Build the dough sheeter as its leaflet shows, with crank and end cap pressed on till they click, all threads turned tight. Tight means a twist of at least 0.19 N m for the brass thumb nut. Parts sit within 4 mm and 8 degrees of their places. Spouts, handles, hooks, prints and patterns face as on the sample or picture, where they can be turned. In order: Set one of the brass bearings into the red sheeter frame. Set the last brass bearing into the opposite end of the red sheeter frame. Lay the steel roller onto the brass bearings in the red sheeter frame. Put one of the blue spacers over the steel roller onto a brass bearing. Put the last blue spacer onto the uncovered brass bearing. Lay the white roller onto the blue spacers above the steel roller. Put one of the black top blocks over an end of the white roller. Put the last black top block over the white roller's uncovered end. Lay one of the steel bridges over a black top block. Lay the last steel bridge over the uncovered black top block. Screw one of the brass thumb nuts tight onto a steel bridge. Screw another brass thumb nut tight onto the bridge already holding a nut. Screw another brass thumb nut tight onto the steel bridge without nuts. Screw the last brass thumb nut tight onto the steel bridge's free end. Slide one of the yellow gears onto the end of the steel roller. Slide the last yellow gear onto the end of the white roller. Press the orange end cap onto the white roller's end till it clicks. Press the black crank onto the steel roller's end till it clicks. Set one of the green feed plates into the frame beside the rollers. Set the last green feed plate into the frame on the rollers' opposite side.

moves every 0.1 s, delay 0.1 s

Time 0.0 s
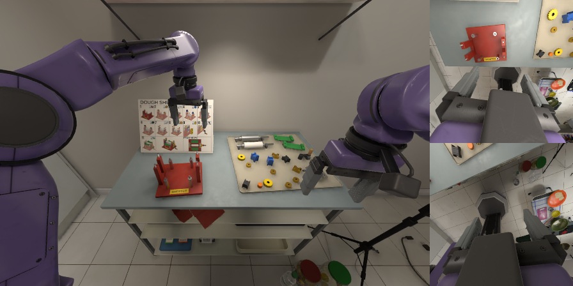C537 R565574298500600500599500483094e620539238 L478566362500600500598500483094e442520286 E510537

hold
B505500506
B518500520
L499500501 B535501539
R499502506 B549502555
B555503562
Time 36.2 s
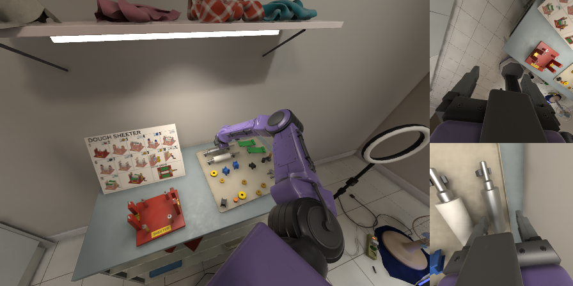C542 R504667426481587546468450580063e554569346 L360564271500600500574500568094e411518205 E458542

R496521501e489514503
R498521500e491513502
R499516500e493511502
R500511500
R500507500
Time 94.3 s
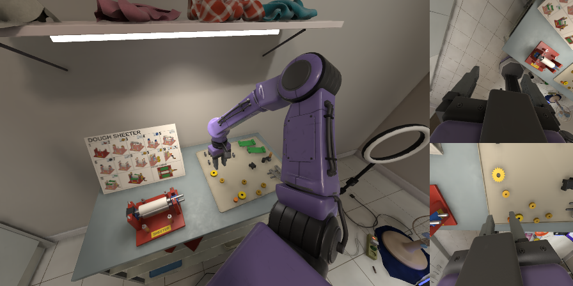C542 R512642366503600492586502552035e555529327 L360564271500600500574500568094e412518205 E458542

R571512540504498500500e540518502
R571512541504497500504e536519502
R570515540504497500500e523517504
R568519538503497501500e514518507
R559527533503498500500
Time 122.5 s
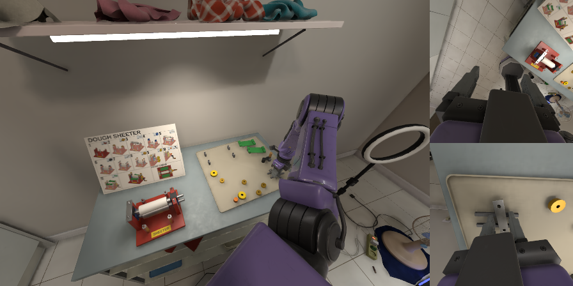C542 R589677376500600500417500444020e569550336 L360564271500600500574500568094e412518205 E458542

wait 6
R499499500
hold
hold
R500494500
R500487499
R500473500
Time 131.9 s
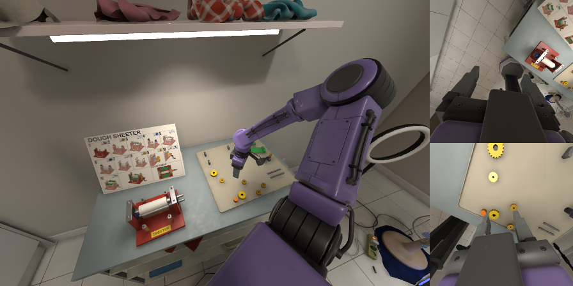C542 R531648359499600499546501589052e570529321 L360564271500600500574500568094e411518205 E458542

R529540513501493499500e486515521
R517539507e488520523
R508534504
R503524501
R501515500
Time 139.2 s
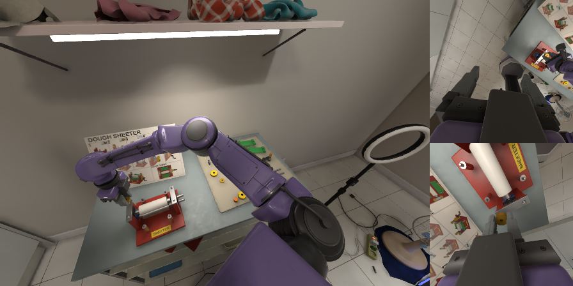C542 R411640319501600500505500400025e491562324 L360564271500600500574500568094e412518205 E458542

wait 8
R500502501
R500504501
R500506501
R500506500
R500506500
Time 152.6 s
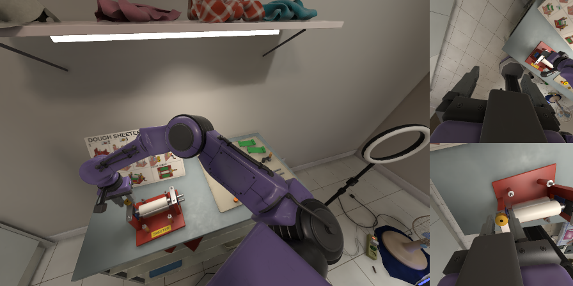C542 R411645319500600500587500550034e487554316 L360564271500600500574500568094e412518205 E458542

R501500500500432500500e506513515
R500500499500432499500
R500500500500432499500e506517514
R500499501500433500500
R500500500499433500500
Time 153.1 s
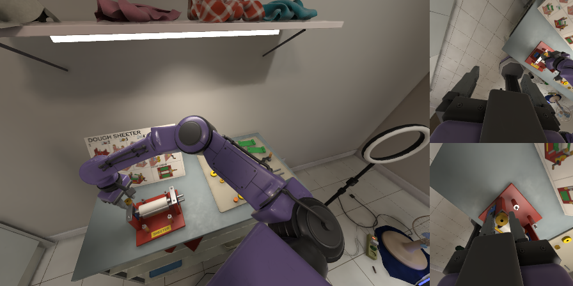C542 R411645319500600500501500600034e490560322 L360565271500600500574500568094e412518205 E458542

R500500500499432500500e505516510
R500500499500432500500
R500500500500432500500e505517509
R500500500500432500500
R501501500500432500500e504518508
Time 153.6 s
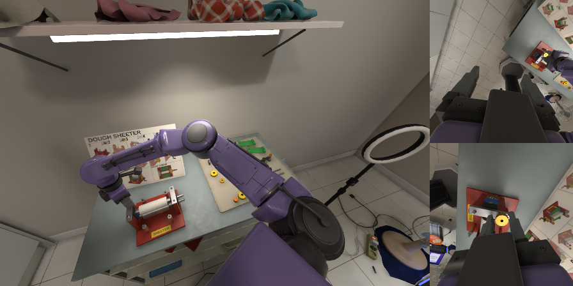C542 R411645319501600500415501552034e491567326 L360564271500600500574500568094e412518205 E458542

R500500500500433500500
R500500500500433500500
R500500500500432500500e502515504
R501500500499432500500
R500500500499432500500e504516504
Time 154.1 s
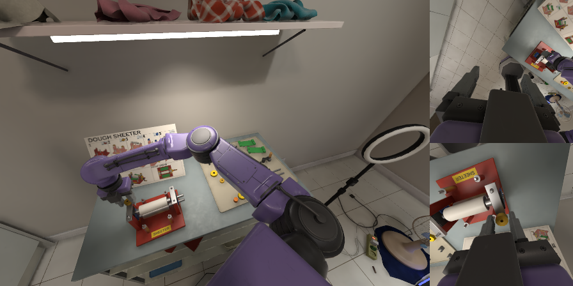C542 R411644319501600500411501454034e493573328 L360564271500600500574500568094e412518205 E458542

R500500500499432500500
R500500500500434500500e502516503
R500500500500440501500 Le498501499
R500500499500451500500
R500500500500469500500
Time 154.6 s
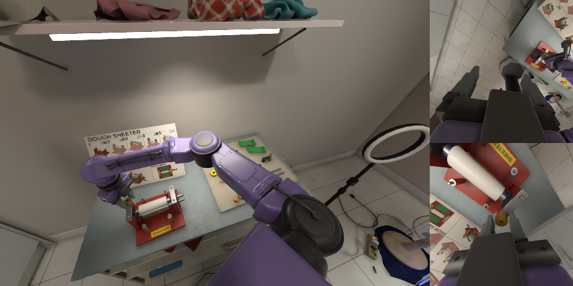C542 R411644319500600500486500401034e494579329 L360564271500600500574500568094e411518205 E458542

R501501499500485500500
hold
R500499500500499500466
R500499500500500500500
hold
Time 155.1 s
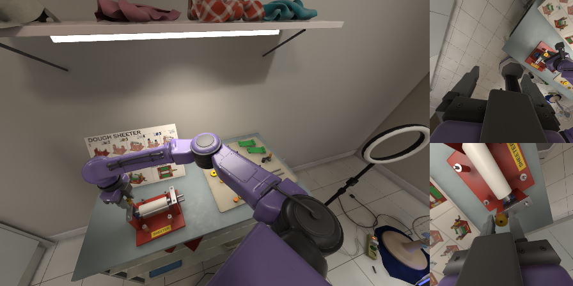C542 R411645319501600500500500400027e494580329 L360564271500600500574500568094e411518205 E458542

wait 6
R499499499
hold
hold
hold
hold
R499499499500515500500e501500500
R499499499500531500500
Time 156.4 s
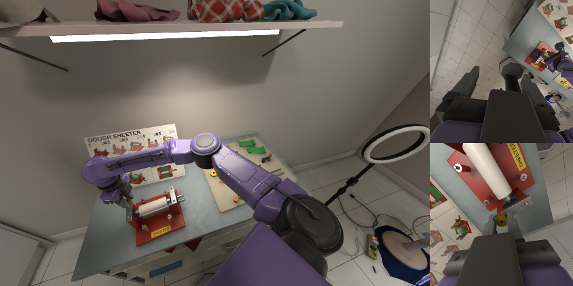C542 R411645319501600500499500400027e493580329 L360564271500600500574500568094e411518205 E458542

R499499499500550500500
R499499499500560500500e498486498
R499499500500567500500
R499499500501568500500e497487497
R500499500501568500500
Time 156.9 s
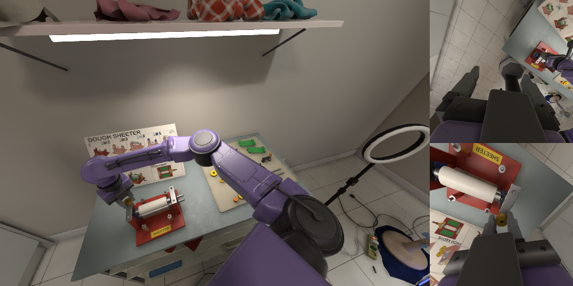C542 R411644319501600500428500431027e493574328 L360564271500600500574500568094e411518205 E458542

R500499500501568500500e498487497
R500499500501569500500
R500499500501568500500
R500499500501568500500e496485494
R501499500501568499500
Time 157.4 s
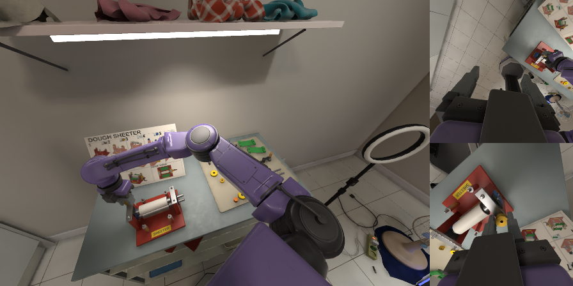C542 R411645319500600500401500517027e492569327 L360564271500600500574500568094e411518205 E458542

R501499500500568499500
R501499500500568500500e495484492
R501499500500568500500
R501499500500568499500
R501499500500568499500e495486489
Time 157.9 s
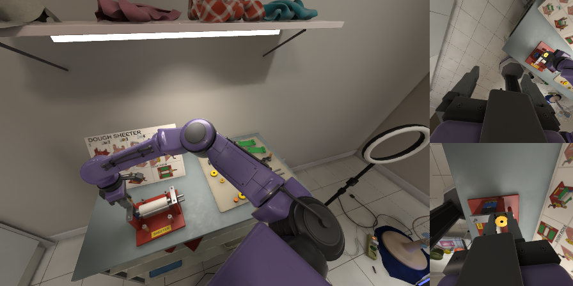C542 R411645319500600500464500593027e491563324 L360564271500600500574500568094e411518205 E458542

R502499500500568499500
R502499499500568500500
R502499499500568499500e494485486
R501499499500568499500
R501499499500568499500
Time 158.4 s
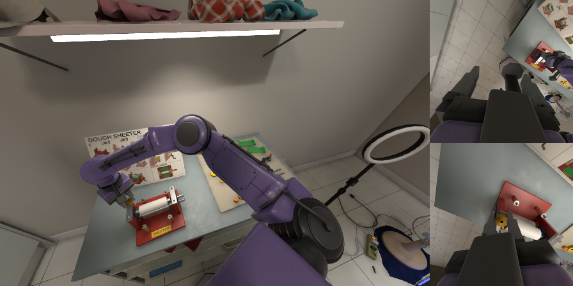C542 R411645319500600500562500579027e488556318 L360565271500600500574500568094e412518205 E458542

R501499499500568500500e494488484
R501499498501568499500
R501499498501568499500
R501499498500566499500e493491482
R500499498500559500500
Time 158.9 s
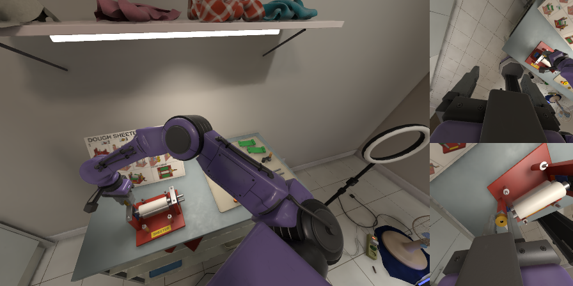C542 R411645319500600500597500477027e484550309 L360564271500600500574500568094e411518205 E458542

R500499499500549500510
R500499499500531500507
R500499500500515499500
hold
hold
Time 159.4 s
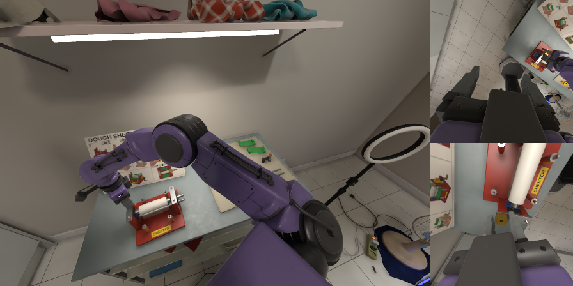C542 R411644319500600500570500429034e483548306 L360564271500600500574500568094e411518205 E458542

R501500500500500500500
hold
hold
hold
hold
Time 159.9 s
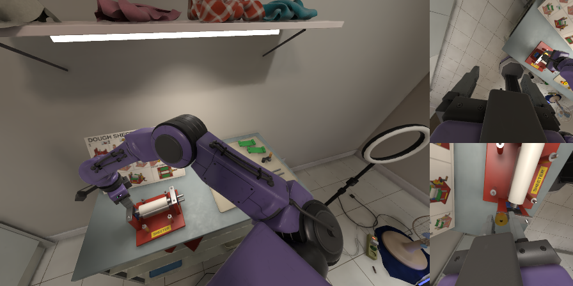C542 R411645319501600500570499429034e483548306 L360564271500600500574500568094e411518205 E458542

hold
hold
hold
R500501501
hold
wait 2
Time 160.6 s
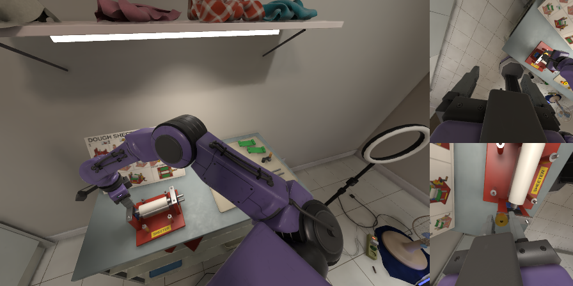C542 R411645319501600500570499429034e483549306 L360564271500600500574500568094e411518205 E458542

hold
R500499499500485500500
R500499499500469500500e505503511
R501500500500450500500
R501500500500440500500
R501501500500434500500
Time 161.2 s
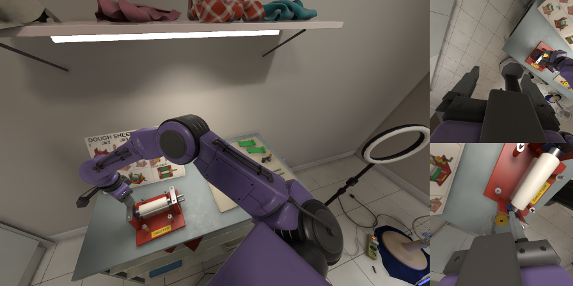C542 R411645319501600500596499471034e484550310 L360564271500600500574500568094e411518205 E458542

R500500500499432500500e508511519
R500500500499431500500
R500500500499431500500
R500500500500432500500e507514516
R500500500500432500500
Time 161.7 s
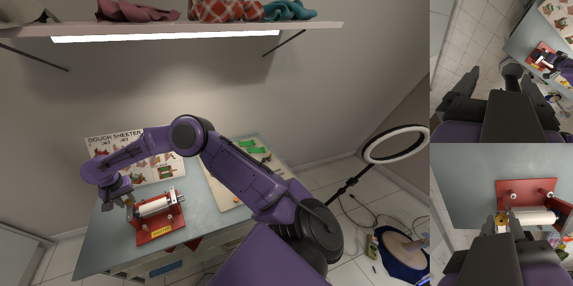C542 R411645319501600500580500560034e487554316 L360565271500600500574500568094e411518205 E458542

R500500500500432500500
R500500500500431500500e506515513
R500500500500432500500
R500500500500432500500
R500500500500432500500e505516510
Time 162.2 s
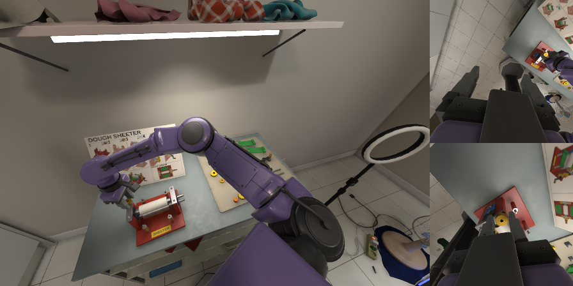C542 R411645319500600500479500598034e490562323 L360564271500600500574500568094e411518205 E458542

R501500500500431500500
R500500500499431500500
R500500500500432500500e503516507
R500500500500432500500
R500500500500432500500e504516506
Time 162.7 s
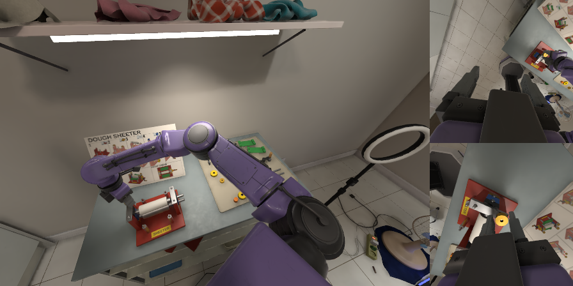C542 R411645319500600500409500541034e491567326 L360564271500600500574500568094e411518205 E458542

R500500500500431500500
R500500500500433500500e504517505
R500500500500440500500
R500500499500450500500
R500500500500468500500
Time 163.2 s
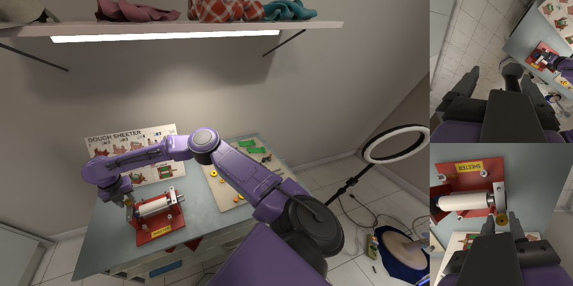C542 R411645319500600500420500440034e493575328 L360564271500600500574500568094e411518205 E458542

hold
hold
R500500500500500500467
hold
hold
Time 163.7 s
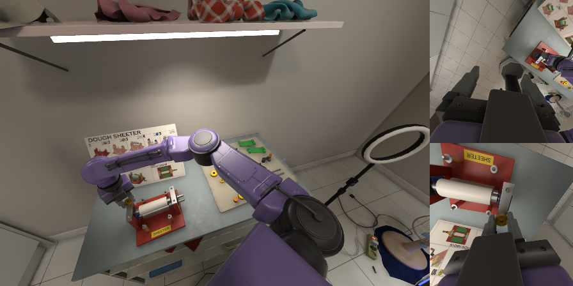C542 R411645319500600500429500430026e493576329 L360564271500600500574500568094e411518205 E458542

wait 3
R501500500500515500500
R501500500500531500500e500497500
R501500500500549500500
R501500500500558500500
R501500500500564500500e497485496
